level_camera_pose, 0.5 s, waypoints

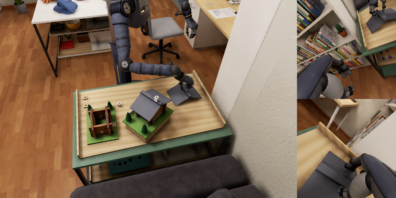R 255 1056 1064, 1 100 0, 94 -1 35, 35, tips 15 22 124, 24 72 126, 6 72 126, -10 40 66, -21 39 60. L 327 927 1528, 0 100 0, -57 0 82, 24, tips 15 -27 124, 24 -66 125, 6 -66 125, -10 -40 66, -21 -39 60. Base. Camera 1144, 0 74 67, 100 1 0
R564764516501600500594499535035t500500500i500500500m500500500r500500500l500500500 L582732632500600500443500582024t500500500i500500500m500500500r500500500l500500500 B500500500

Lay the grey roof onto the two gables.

R564767516501600500594500535015t500509500i500487500m500489500 Ll501500499
